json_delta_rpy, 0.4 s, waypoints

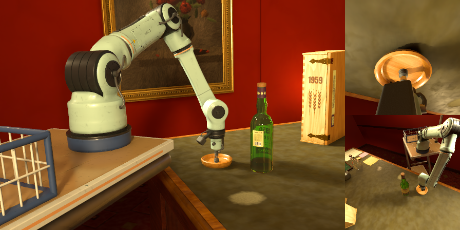R 719 -216 6, 0 0 -100, 0 -100 0, 0. Camera -445 -675 441, 86 47 -19, 47 -88 -5

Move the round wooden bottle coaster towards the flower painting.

{"arm": {"position": {"x": 0.1, "y": -0.5, "z": 2.4}, "rotation": {"roll": -0.1, "pitch": -0.2, "yaw": 0.0}, "grip": 1.00}}
